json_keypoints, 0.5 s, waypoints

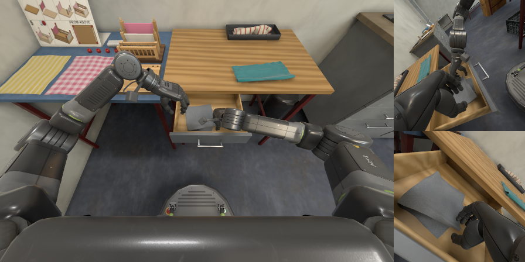R 476 -100 719, -1 1 -100, 100 7 -1, 32, tips 15 24 124, 21 70 126, 4 71 126, -13 71 122, -27 73 109. L 446 80 868, -4 -5 -100, -7 100 -5, 26, tips 15 -26 124, 21 -67 125, 4 -67 125, -12 -68 121, -28 -70 109. Base. Head 0 54. Camera 119 0 1290, 49 0 -87, 0 -100 0
{"right": {"points": [476.6, -100.4, 839.3, 450.0, -101.5, 719.4, 501.5, -97.7, 719.1], "thumb": [14.9, 23.7, 124.4], "index": [20.9, 70.3, 125.6], "middle": [3.9, 70.6, 125.6], "ring": [-12.7, 70.8, 121.7], "little": [-27.3, 72.6, 109.1]}, "left": {"points": [451.5, 86.7, 987.9, 444.5, 103.4, 867.1, 447.9, 57.3, 869.4], "thumb": [15.2, -26.1, 124.1], "index": [21.1, -67.5, 125.4], "middle": [3.9, -67.3, 125.3], "ring": [-12.5, -68.3, 121.1], "little": [-27.7, -69.8, 109.1]}, "base": [0.0, 0.0, 0.000], "head": [0.000, 0.949]}

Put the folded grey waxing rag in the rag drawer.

{"right": {"points": [476.0, -100.0, 835.3, 455.5, -100.9, 715.3, 496.1, -98.3, 715.3], "thumb": [14.9, 29.7, 124.4], "index": [20.9, 64.2, 125.6], "middle": [3.9, 64.5, 125.6], "ring": [-12.7, 65.8, 121.7], "little": [-27.3, 67.6, 109.1]}, "left": {"points": [451.7, 87.6, 987.3, 444.6, 104.4, 866.5, 448.1, 58.0, 868.8], "thumb": [15.1, -26.0, 124.1], "index": [21.2, -67.6, 125.4], "middle": [3.6, -67.6, 125.3], "ring": [-12.4, -68.4, 121.1], "little": [-28.0, -70.0, 108.7]}, "base": [0.7, 0.0, 0.000]}
